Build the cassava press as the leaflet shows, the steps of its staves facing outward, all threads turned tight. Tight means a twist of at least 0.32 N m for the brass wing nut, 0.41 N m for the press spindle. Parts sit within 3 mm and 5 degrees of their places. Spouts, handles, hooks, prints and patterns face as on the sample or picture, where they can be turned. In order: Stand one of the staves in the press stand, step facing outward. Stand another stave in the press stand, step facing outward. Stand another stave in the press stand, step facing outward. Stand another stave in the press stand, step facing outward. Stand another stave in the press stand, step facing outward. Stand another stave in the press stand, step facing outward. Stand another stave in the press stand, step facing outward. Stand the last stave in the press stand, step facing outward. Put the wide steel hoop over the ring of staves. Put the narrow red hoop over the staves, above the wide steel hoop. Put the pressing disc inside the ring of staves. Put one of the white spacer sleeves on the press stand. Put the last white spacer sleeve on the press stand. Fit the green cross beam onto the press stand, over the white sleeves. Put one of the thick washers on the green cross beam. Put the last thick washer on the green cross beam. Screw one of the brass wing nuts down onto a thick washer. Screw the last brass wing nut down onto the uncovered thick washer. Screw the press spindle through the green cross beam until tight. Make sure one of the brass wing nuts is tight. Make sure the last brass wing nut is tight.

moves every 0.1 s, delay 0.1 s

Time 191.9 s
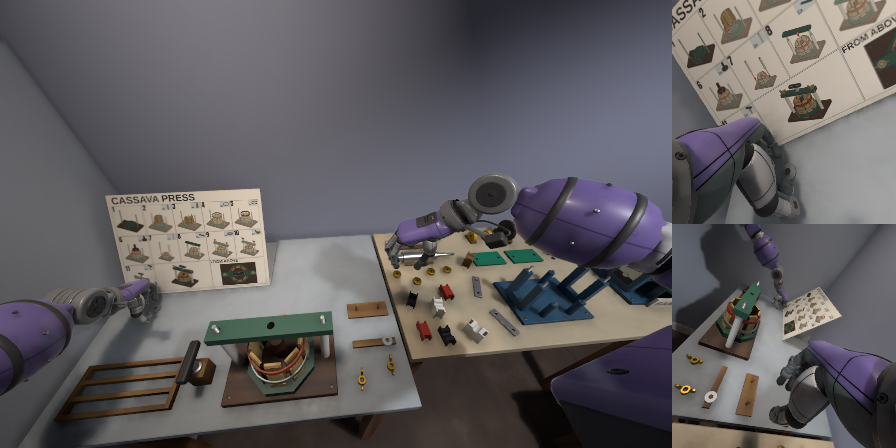C540 R540599334499600500402499522031t515523625i524569626m506570625r490540566e613548277 L369648332500600500530500405021t517478607i517428608m506457574r490460566e393564246

L500505500
hold
hold
Lt500497500i500503500
Lt500495500i500505500
Li501505500
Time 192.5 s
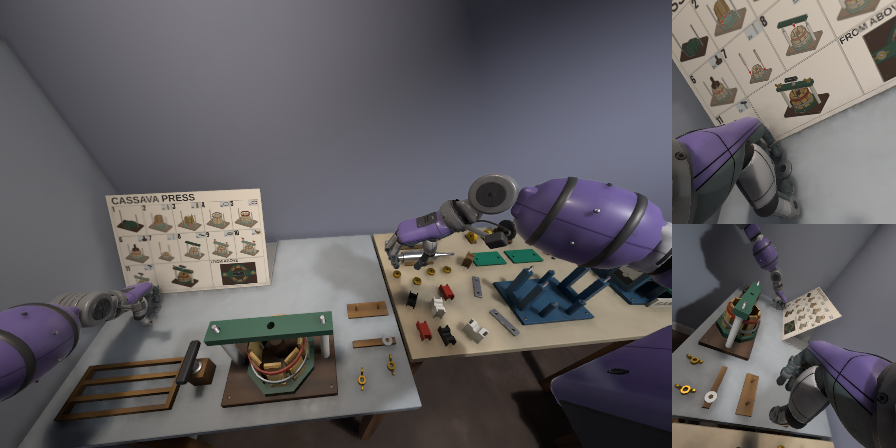C540 R540599334499600500402499522031t515523625i524569626m506570625r490540566e613548277 L369650332500600500530500405019t517477607i517430608m506457574r490460566e394565247

Li501505500
Lt501498500i501505500
Li500505500
Lt500497500i500505500
Lt500498500i500501500
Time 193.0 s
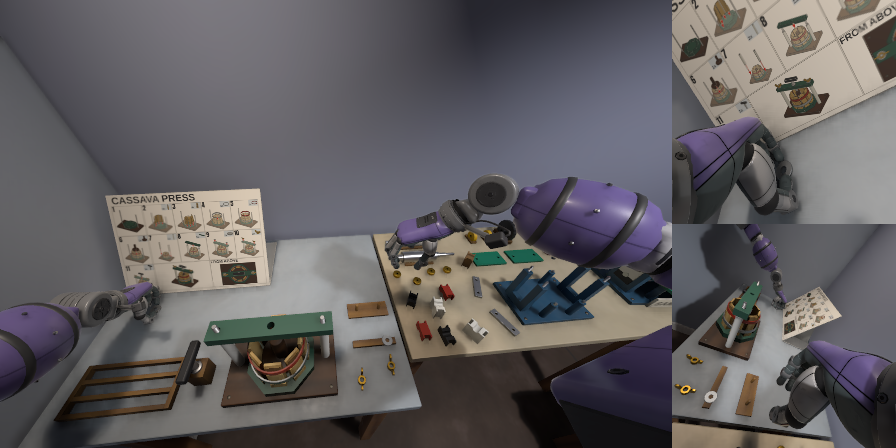C540 R540599334499600500402499522031t515523625i524569626m506570625r490540566e613548277 L369650332500600500530500405011t518473607i518437608m506457574r490460566e393565247

Lt500499499i501502499
Lt501497498i501504498m500500497r500500497
Lt500497498
Lt500496498i500505498m500500497r500500497
Lm500500497r500500497
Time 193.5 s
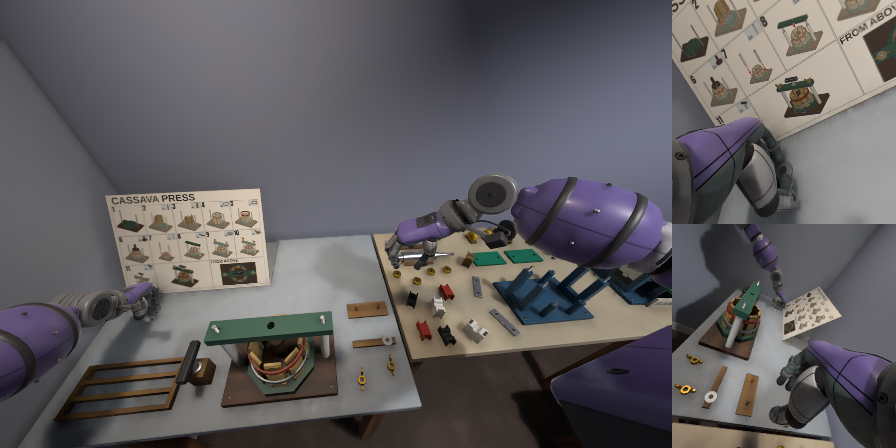C540 R540599334499600500402499522031t515523625i524569626m506570625r490540566e613548277 L369650332500600500530500405010t518472607i518437608m506457572r490460564e393565247

Lm500500497
Lm500500497r500500497
hold
L500499500m500500497r500499498
L500496500
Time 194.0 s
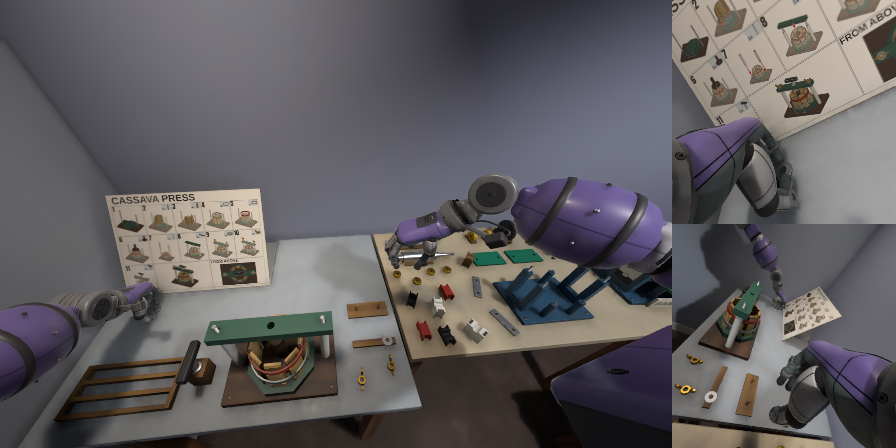C540 R540599334499600500402499522031t515523625i524569626m506570625r490540566e613548277 L369650332500600500530500405010t517472607i518437608m506457567r490459559e393565247

L500492501
L500488500m500499499r500499499
L500487500
L500488499499500500500
L500491500
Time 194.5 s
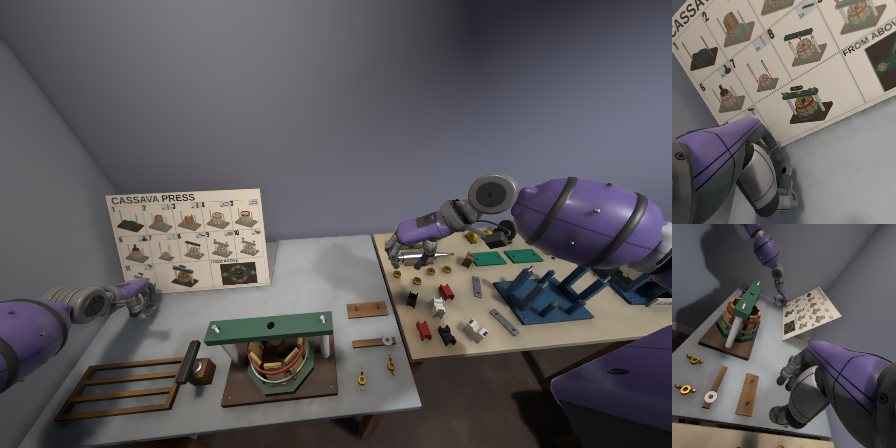C540 R540599334499600500402499522031t515523625i524569626m506570625r490540566e613548277 L369645332500600500530500405011t517472607i518437609m506456564r490458558e391562245

L500493500
hold
hold
hold
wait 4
L505497498
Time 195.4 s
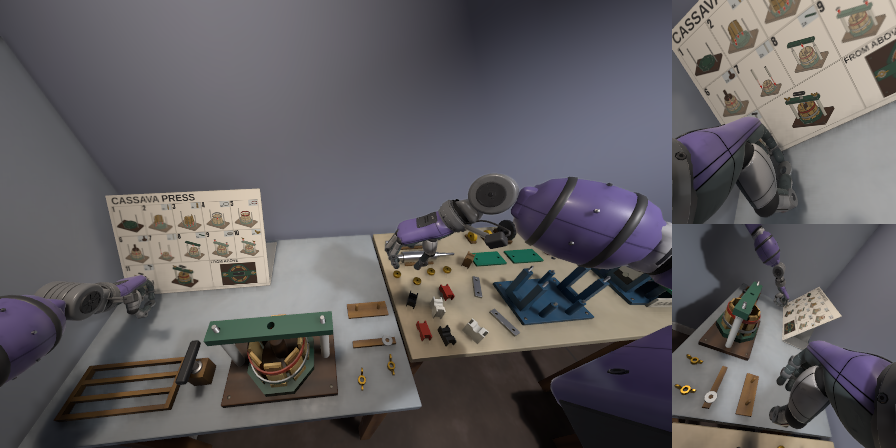C540 R540599334499600500402499522031t515523625i524569626m506570625r490540566e613548277 L369643332500600500530500405011t517472607i518437609m506456564r490458558e390561244

L512492494500502500500e491490490
L523484489500508500500
L535477484500516500500
L545471479501526500500
L549469476501533500500
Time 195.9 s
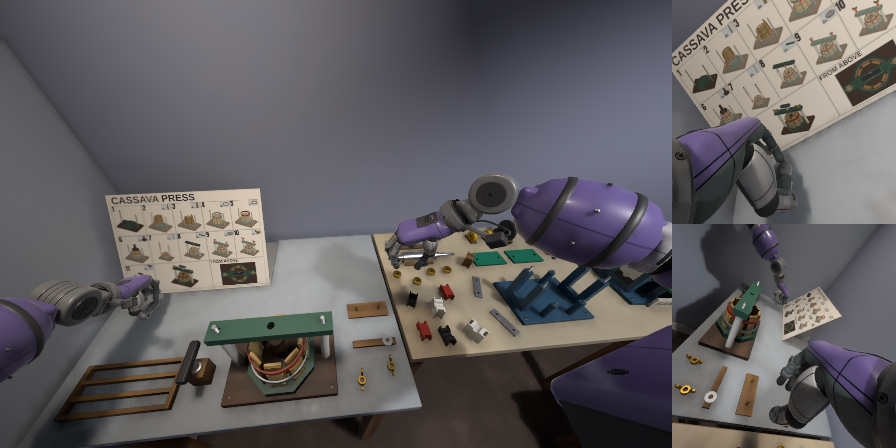C540 R540599334499600500402499522031t515523625i524569626m506570625r490540566e614548277 L381635327499600500514500401011t517472607i518437609m506456564r490458558e383553234

L552467475501537500500
L552467476500537500500
L552466476500537500500
L552466476500537499500
L552466476500538498500e498489498
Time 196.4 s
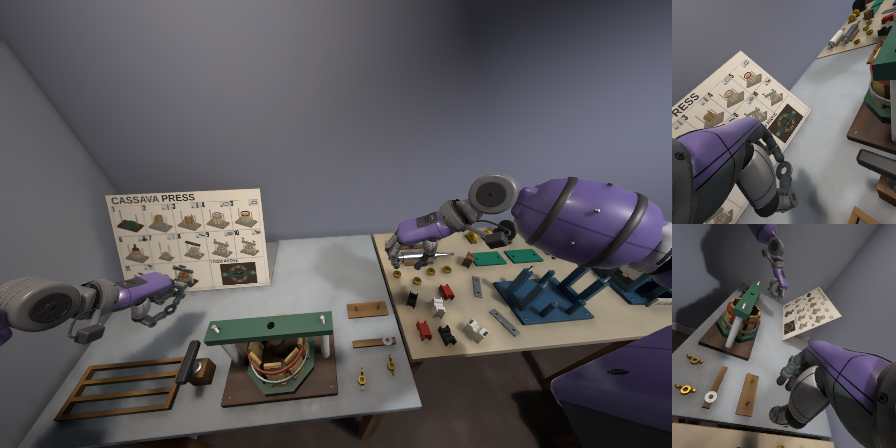C540 R540599334499600500402499522031t515523625i524569626m506570625r490540566e613548277 L406619315498600502456501410011t517472607i518437609m506456564r490458558e379546225

L552466476501538498500
L551467477501536499500
L550469477500534499500
L544474480500526499500
L534483485500515499500
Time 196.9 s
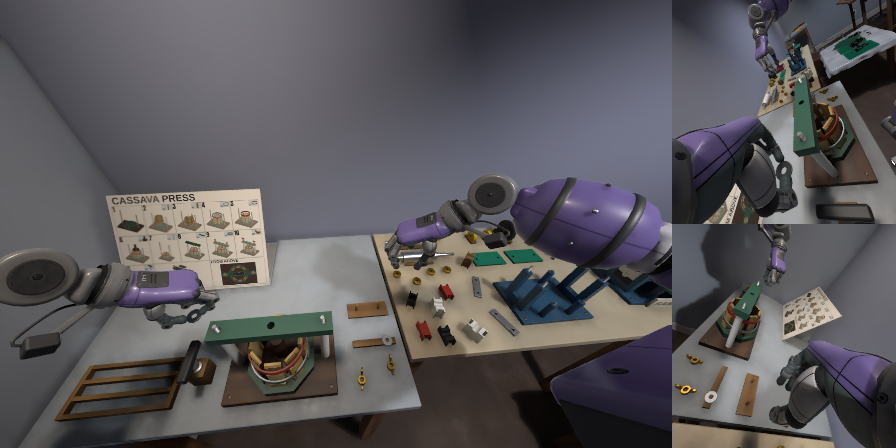C540 R540600334499600500402499522031t515523625i524569626m506570625r490540566e613548277 L435600301501600504408503461011t517472607i518437609m506456564r490458558e379542228

L522495490499507499500
L511505495
L505506498
L502502500
hold
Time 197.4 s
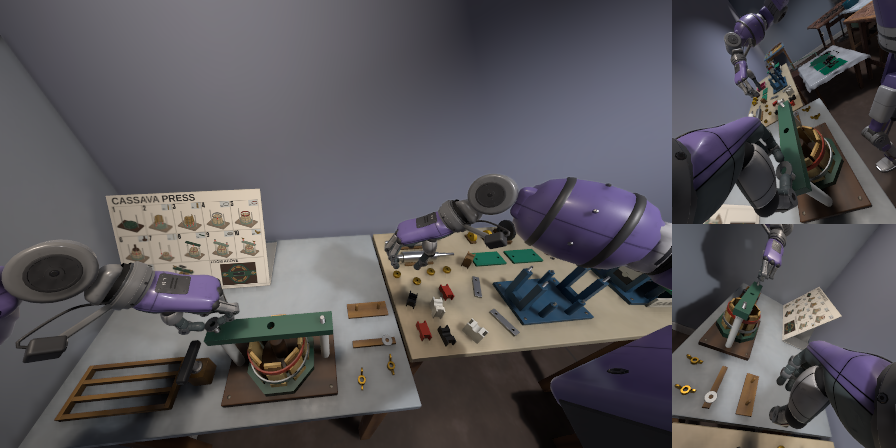C540 R540599334499600500402499522031t515523625i524569626m506570625r490540566e613548277 L444599297502600503405503469011t517472607i518437609m506456564r490458558e379543230

hold
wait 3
L499501500
L499503500
L499503500
L499502500
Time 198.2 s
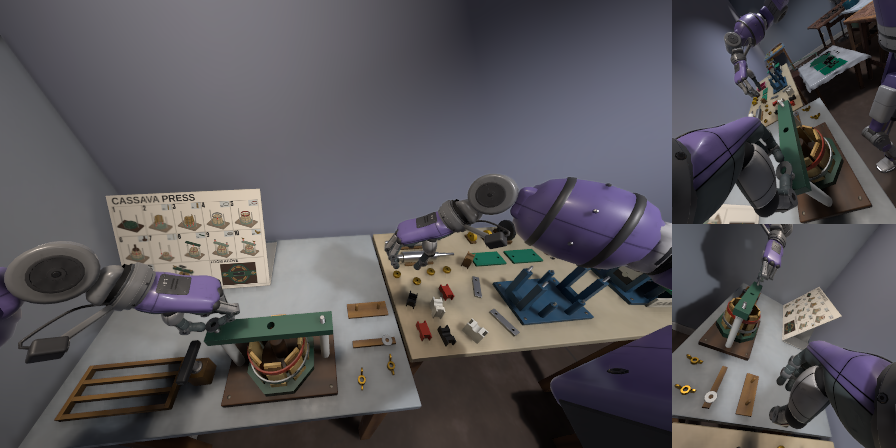C540 R540599334499600500402499522031t515523625i524569626m506570625r490540566e613548277 L444600298503600503405504469011t517472607i518437609m506456564r490458558e380543230

L499501500
hold
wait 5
L500502500
L500504501
L500505501
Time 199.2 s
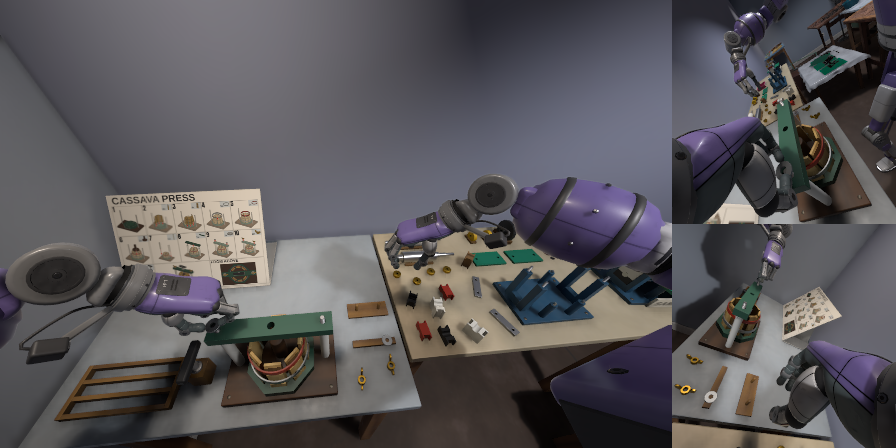C540 R540599334499600500402499522031t515523625i524569626m506570625r490540566e613548277 L443601298503600503405503469011t517472607i518437609m506456564r490458558e380544230

L500505500
Le500497501
Li501506497
hold
hold
